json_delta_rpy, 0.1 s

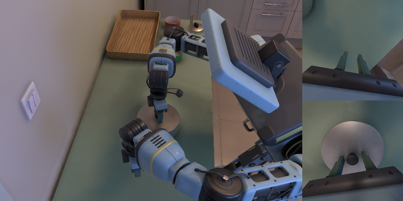R 423 -234 74, 0 1 -100, 1 100 1, 52. L 569 37 121, 0 0 -100, 0 100 0, 30. Base. Camera 641 610 1049, -15 -69 -71, -98 22 -1

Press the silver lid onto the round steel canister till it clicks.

{"right": {"position": {"x": -0.1, "y": -0.5, "z": 3.2}}}
